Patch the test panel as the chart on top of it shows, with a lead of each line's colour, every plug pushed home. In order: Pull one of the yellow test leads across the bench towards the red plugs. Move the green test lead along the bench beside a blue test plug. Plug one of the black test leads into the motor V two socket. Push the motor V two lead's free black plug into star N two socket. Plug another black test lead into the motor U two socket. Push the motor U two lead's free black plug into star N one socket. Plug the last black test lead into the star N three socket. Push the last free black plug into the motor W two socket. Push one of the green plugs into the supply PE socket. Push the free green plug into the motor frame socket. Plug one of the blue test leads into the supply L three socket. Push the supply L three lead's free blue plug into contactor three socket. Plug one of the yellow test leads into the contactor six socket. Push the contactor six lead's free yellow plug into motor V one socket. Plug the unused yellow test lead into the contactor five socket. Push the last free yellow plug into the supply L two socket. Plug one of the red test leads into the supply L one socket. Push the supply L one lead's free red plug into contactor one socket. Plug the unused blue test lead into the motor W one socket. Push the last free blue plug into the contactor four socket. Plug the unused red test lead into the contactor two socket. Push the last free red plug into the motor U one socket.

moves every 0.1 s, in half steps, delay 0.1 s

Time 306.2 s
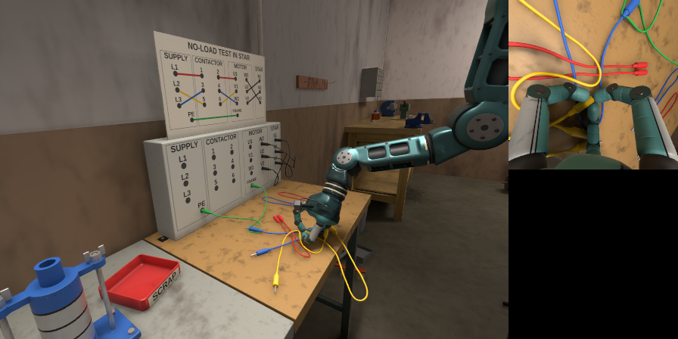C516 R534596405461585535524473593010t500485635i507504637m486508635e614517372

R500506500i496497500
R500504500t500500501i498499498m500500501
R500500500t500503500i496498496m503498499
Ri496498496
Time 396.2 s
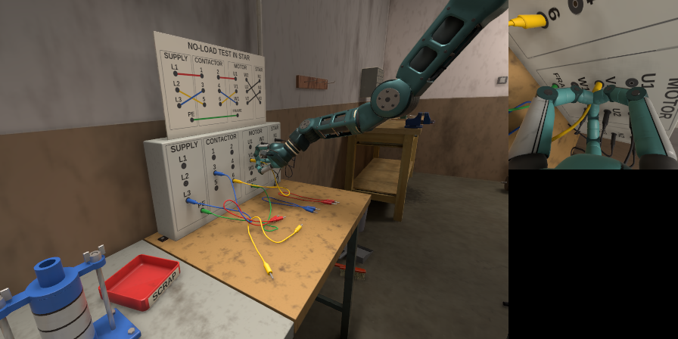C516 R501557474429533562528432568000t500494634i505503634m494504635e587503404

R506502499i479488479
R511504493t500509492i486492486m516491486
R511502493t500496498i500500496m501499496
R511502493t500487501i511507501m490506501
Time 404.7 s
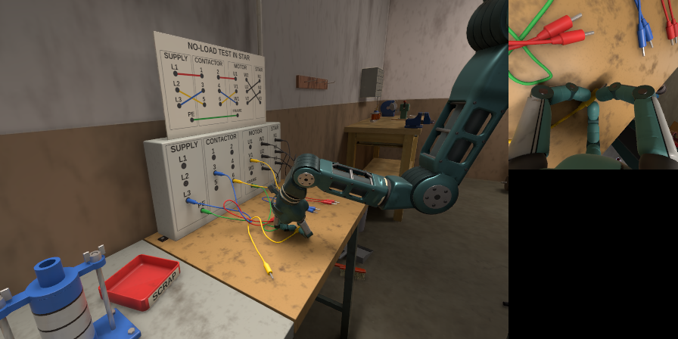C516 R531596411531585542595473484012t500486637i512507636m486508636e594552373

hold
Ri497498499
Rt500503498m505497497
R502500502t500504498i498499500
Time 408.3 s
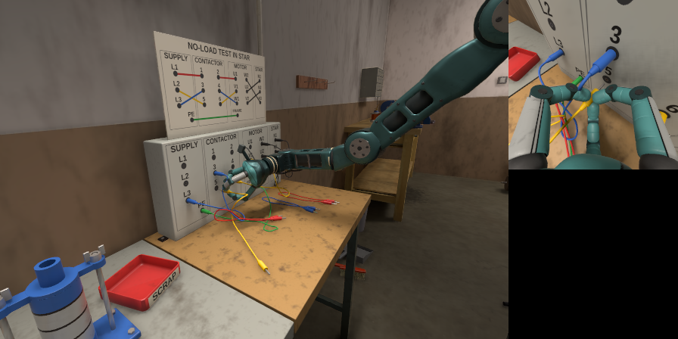C516 R473570432411546496520545587007t500487636i507504634m487508636e576534407

R495500503
R495500505
R495500505
R495500503
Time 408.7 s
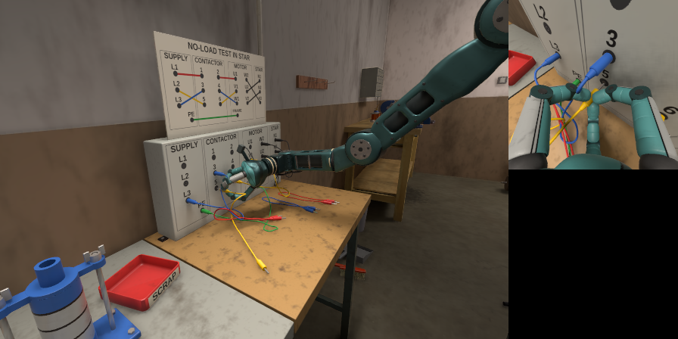C516 R473570433411546498520545587007t500487636i507504634m487508636e575533408

R496500501
Rt500505497i498499499m507496496
Ri497498499
Rm508496495
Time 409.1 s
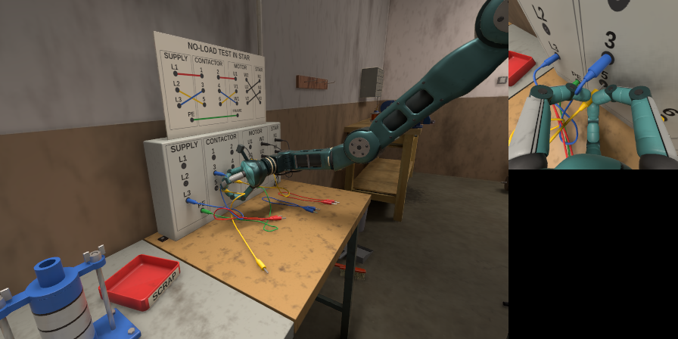C516 R472570433411546497520545587007t500487636i506504633m487508636e574532408

hold
Rt500506497
hold
hold
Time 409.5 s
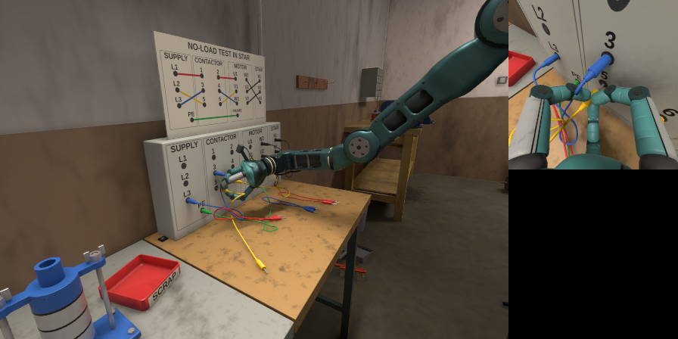C516 R472570433411546497520545587006t500487637i505503632m487507637e574532408

hold
R502500498
R503502496
Rm507496495
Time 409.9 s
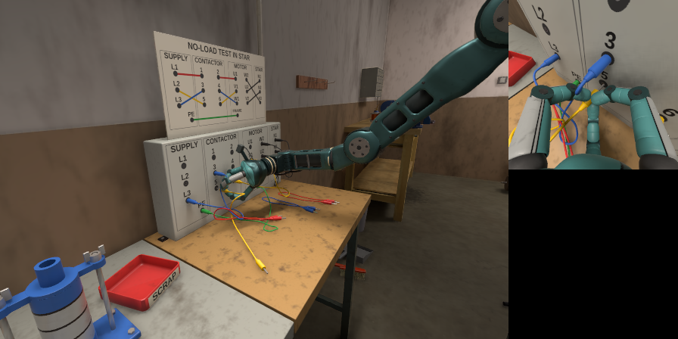C516 R472570433411545498520545587006t500487637i505503632m487508637e575532408

R499502496t500504497i500500501m507496496
R498500498
R498500500
R496500501
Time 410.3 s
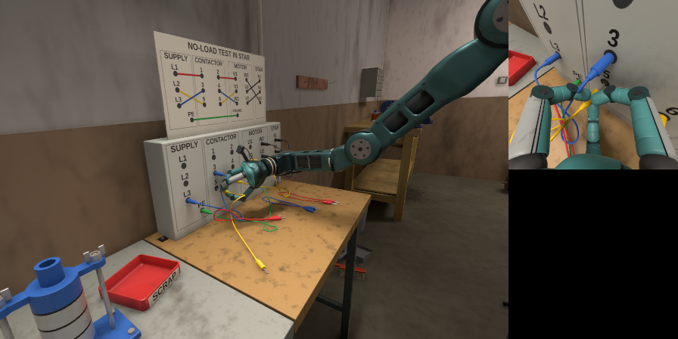C516 R472570432411546498520545587006t500487637i505503632m487507637e575533408

R495500503
R495500503
R495500503
R495500503t500506496i498499500m508496495
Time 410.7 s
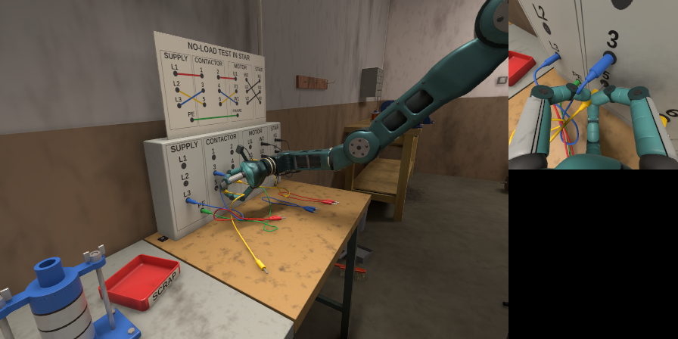C516 R472570433411546497520545587005t500487637i505503632m487507637e574532408

hold
Rm509495494
Ri498499500
hold
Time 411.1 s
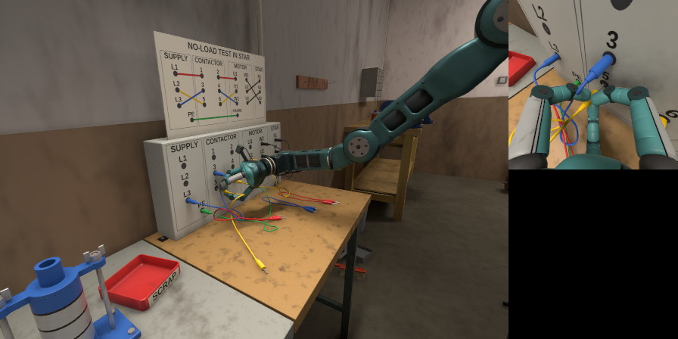C516 R472570433411546497520545587005t500487637i505503632m487507637e574532408

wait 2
R500500500
R505500497
R504500499
Rt500505497i500500501m507496496
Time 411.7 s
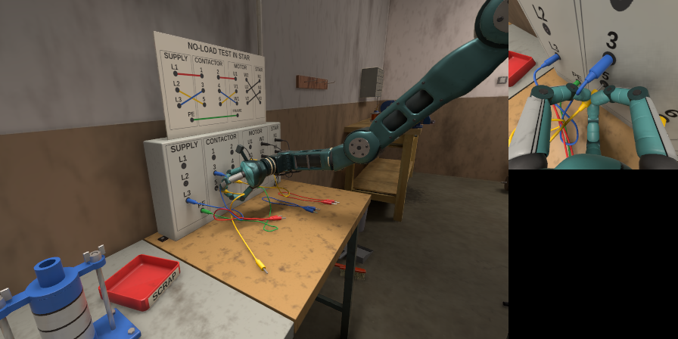C516 R472570433411546497520545587005t500487637i505503632m487507637e574533408

R500498502
hold
R498498502m507496495
R495498503
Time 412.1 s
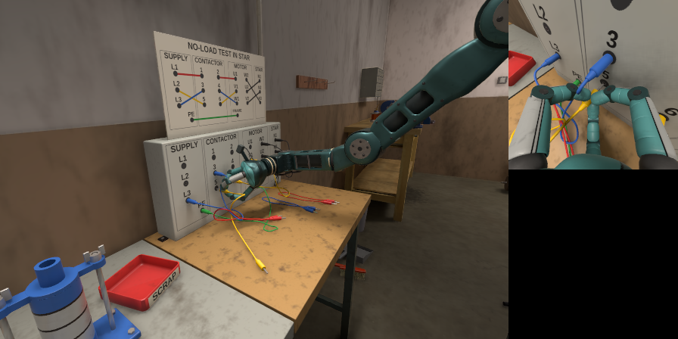C516 R472570433411546498520545587005t500487637i505503633m487507638e575533408

R495500503
R495500503
hold
hold
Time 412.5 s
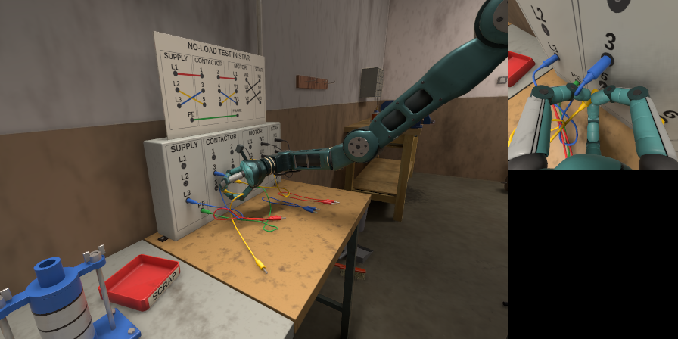C516 R471570433411545497520545587005t500487637i505503633m487507638e574532409

hold
hold
hold
R500500502497494495500t500506495i498499499m508495494
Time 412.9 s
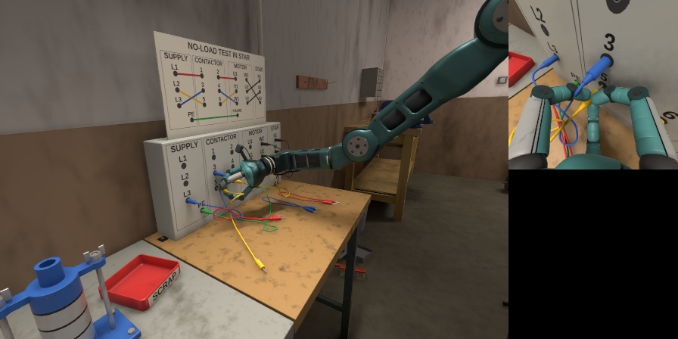C516 R471570433411546497520545587005t500487637i505503633m487507638e574531409

R502498502495490493500t500510493i494496496m513493490
R501498504500502500500t500512491i491495493m516491487
R502500500509518511500i491495493
R503500496514528518500t500513490i491495494m517490486
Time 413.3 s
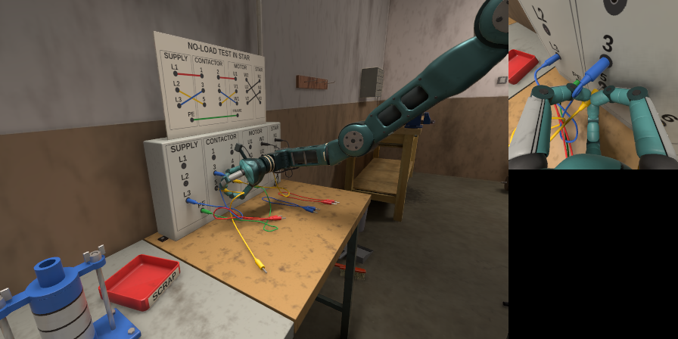C516 R471569434412547495519546587004t500487637i504502631m487507638e572529411

R502496498515530520500t500514490
R502498500513528520500t500516488i492496496m519489483
R502498502512524518500t500517486i492495495m522488480
R501496504505510509500t500518485i491495495m523487479
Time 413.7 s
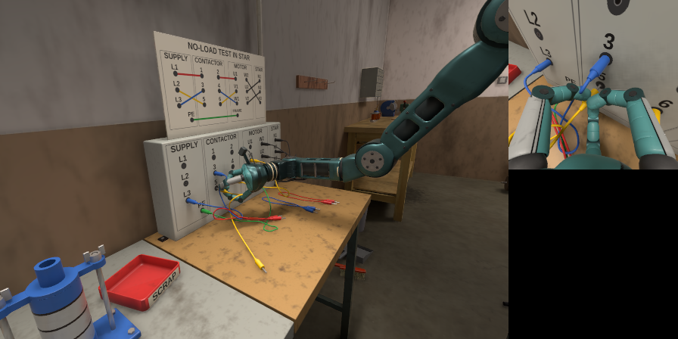C516 R472569433408535516530540586002t500487638i499500627m487507639e580540400

R501494506498498500500t500519485
R501496506497494495500i496498500m524486478
hold
Rt500519485m525486477
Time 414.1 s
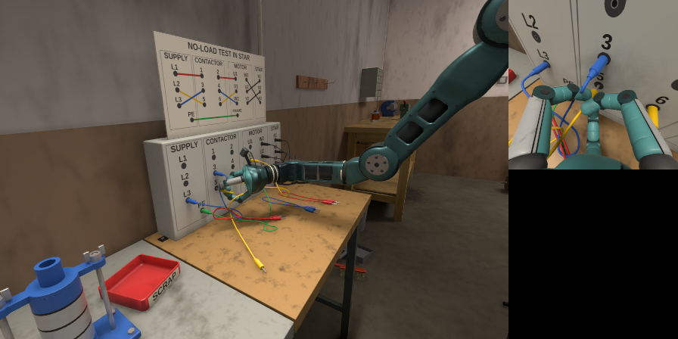C516 R472569434408533518532540586008t500488638i491495623m487508639e581541399

hold
hold
R501498504t500523481i496498497m528484471
R501496506t500523480i495497496m529483470
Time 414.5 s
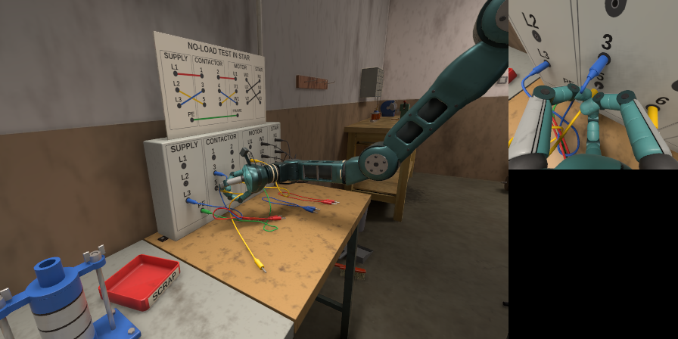C516 R472569434408534518531540586008t500488639i491495623m487508640e581541399

hold
R501496508t500524479i495497496m530483469
R499498508
R497498510
hold
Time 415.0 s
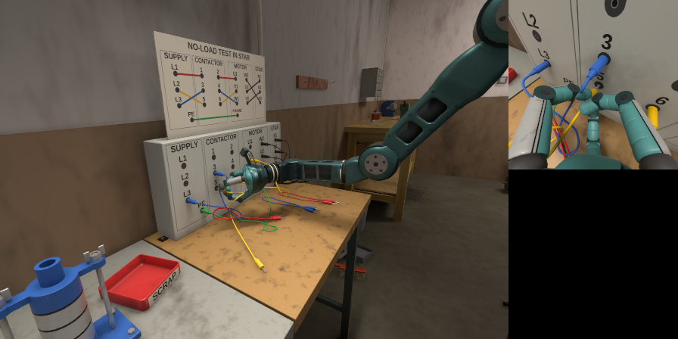C516 R472569434408534517531540586009t500488639i489494624m487508640e581541399

R494498511
hold
R492498513
hold
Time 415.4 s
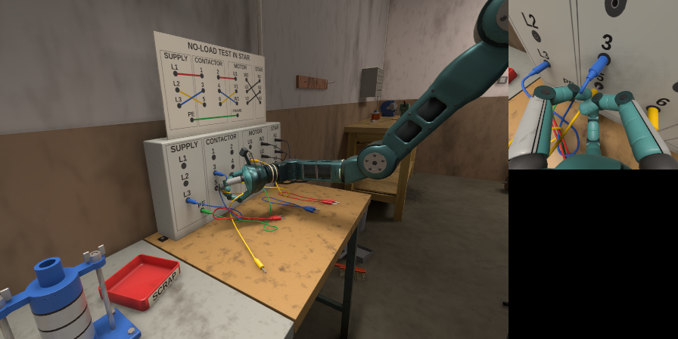C516 R471569434408534517531540586009t500489639i489494624m487508640e580540400

R492496515
hold
hold
hold
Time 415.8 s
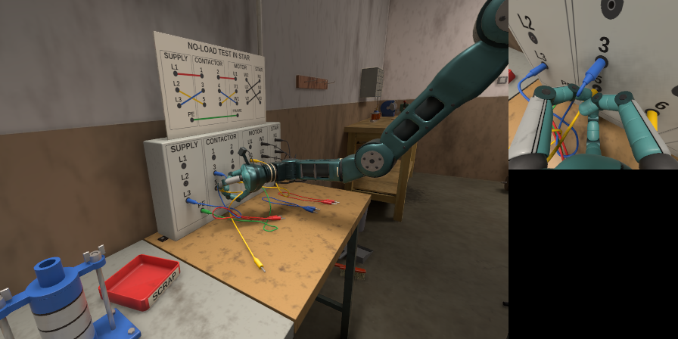C516 R470569435407534517531540586009t500489639i489494623m487508640e579539401

hold
hold
hold
R500500502500500500500
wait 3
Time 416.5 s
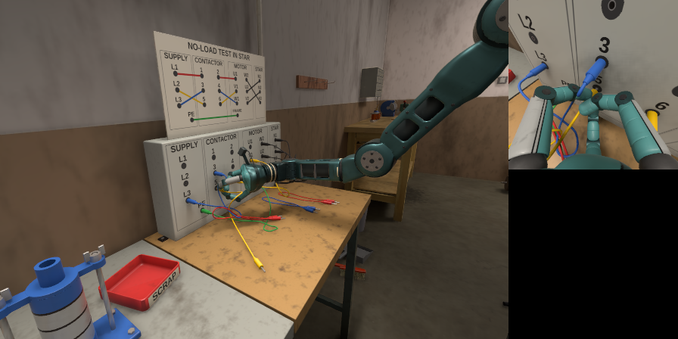C516 R470569435407534517531540586009t500489639i489494623m487508640e579539401

R500500500500500500500
hold
hold
hold
R500500500500500500500
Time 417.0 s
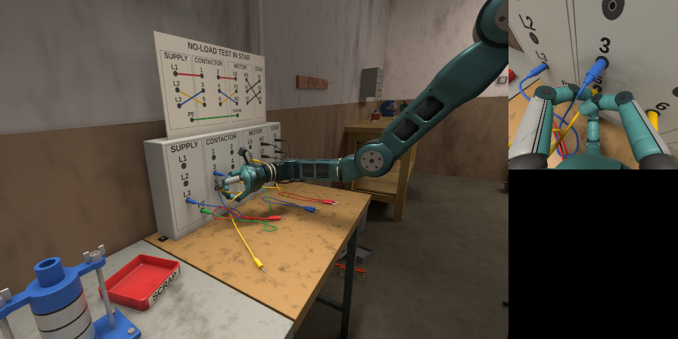C516 R470569435407534517530540586009t500489639i489494623m487508640e579539401

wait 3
Rt500524479i495497496m531482468
R500500502t500522480i497498497m529483470
R501500506502504500500t500512488i507504505m519489482
R501500508t500498495i521512511m505497492
Rt500492498i526515513m498501496
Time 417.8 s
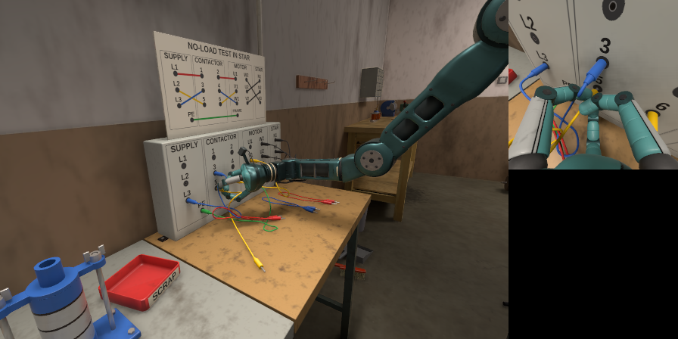C516 R470569435407534517530540586009t500489640i490494624m487508640e579539401

Rt500493497i528516514m497502496
Rt500494498i519511509m496502498
Ri506504502
Ri500500501m499500500
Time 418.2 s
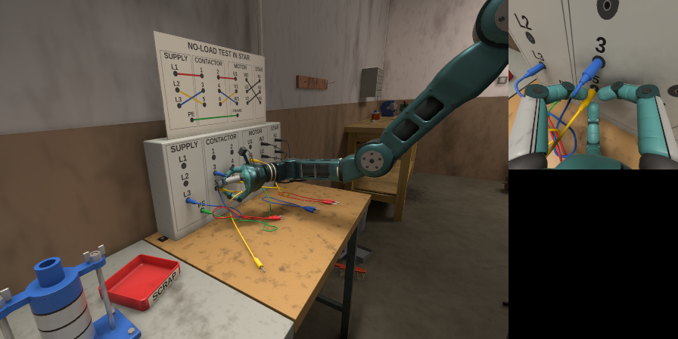C516 R471569436408534518531540586020t500481636i516509636m485509636e579539401

Ri499499500m500500501
hold
R500502500500500502500t500501501
R503502496502504502500
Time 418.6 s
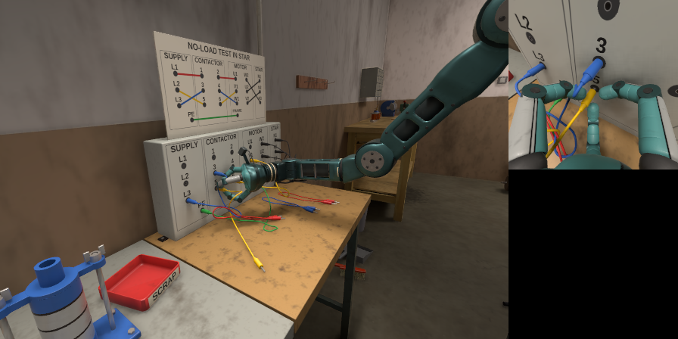C516 R471569436408533518531540586022t500480635i516509637m484509636e579539401

R505504491505508505500
R513508480509514511500t500501501
R518510474510518514500t500504501i496497500m504497500
R515510476509518511500t500505500
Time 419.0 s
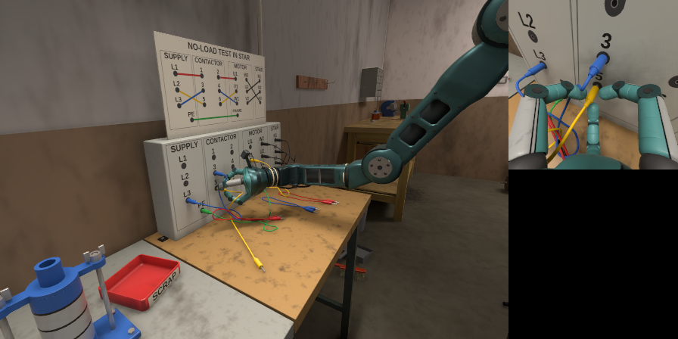C516 R473570433408526528536538585019t500482637i515509637m484509637e584544394

R510506485507512507500t500505500i495497500m505497500
R505504493t500504500i495497500m505497500
R502500500502502502500t500504500i495497500m505497500
Rt500504500i495497500m505497500
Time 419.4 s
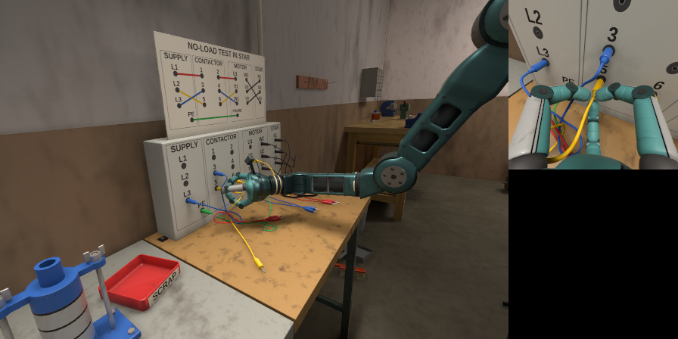C516 R474570431409522534540536584007t500487637i510506637m490506637e587547391

R498500502t500505500i495497500m505497500
R494500503t500505500i495497500m505497500
R489500507t500505500i494497499m505497499
R484498512t500500499i494497499m501499499
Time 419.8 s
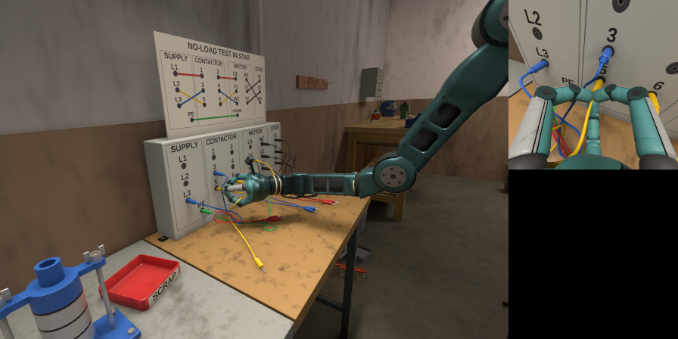C516 R474570431408522534540536584000t500491637i506504638m494504638e586546391

R479498517t500507495i490494492m510494492
R475500521t500514489i482490482m518489483
R475500521t500519485i476486474m524486474
R475500521
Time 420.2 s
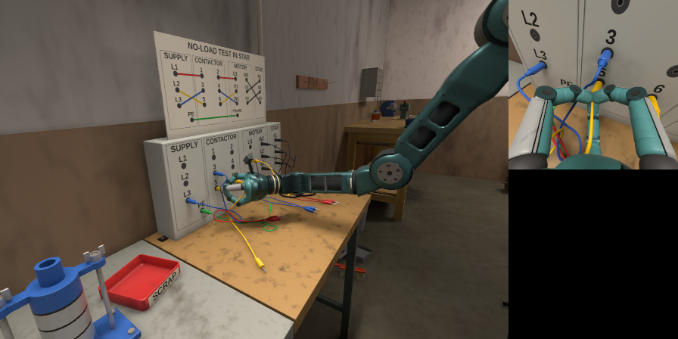C516 R472570432408521534540536584000t500493635i505503636m494503636e584545393

R480502515i477487477m523487476
Rt500516488i477487478m523486478
R480502515
hold
